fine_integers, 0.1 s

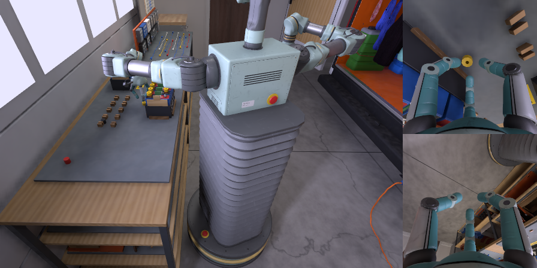R 328 -421 232, 0 0 -100, 33 94 0, 34, tips 0 -25 146, 22 12 147, -22 12 147. L 557 374 68, 0 0 -100, 47 88 0, 40, tips 0 28 146, 24 -14 147, -24 -14 147. Base. Camera -640 439 729, 72 -27 -64, -35 -94 1
32831,-42133,23183,-5252,-30956,-5,3413,0,-2524,14640,2178,1248,14679,-2151,1244,14689,55672,37362,6831,7675,30462,51,3987,0,2790,14626,2401,-1449,14685,-2406,-1404,14660,0,0,0

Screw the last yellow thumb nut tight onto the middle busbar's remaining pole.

32833,-42132,23183,-5252,-30968,3,3458,0,-2495,14640,2223,1308,14681,-2222,1289,14697,55594,37266,5609,7674,30465,49,3998,0,2850,14626,2398,-1436,14683,-2412,-1418,14654,5,-2,-2
